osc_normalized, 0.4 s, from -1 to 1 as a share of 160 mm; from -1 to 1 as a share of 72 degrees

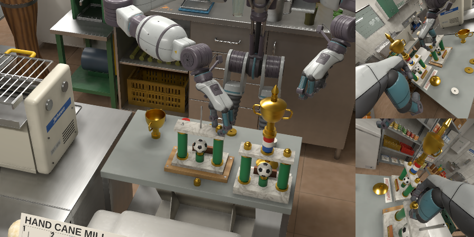R 717 -17 195, 1 -1 -100, 65 76 0, 24, tips 21 36 153, 34 80 154, 9 80 154. L 578 271 284, -1 0 -100, -86 51 1, 29, tips 24 -24 133, 24 -92 135, 9 -54 93. Base. Camera 2157 236 1273, -78 -22 -58, -27 96 0

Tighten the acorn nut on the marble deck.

[0.000, 0.000, 0.000, 0.000, 0.000, 0.000, 0.98, 0.013, 0.127, -0.045, -0.007, -0.056, -0.019, -0.003, -0.058, -0.022, 0.000, 0.000, 0.000, 0.000, 0.000, 0.000, 0.50, 0.000, 0.000, 0.000, 0.000, 0.000, 0.000, 0.000, 0.000, 0.000, 0.000, 0.000, 0.000]
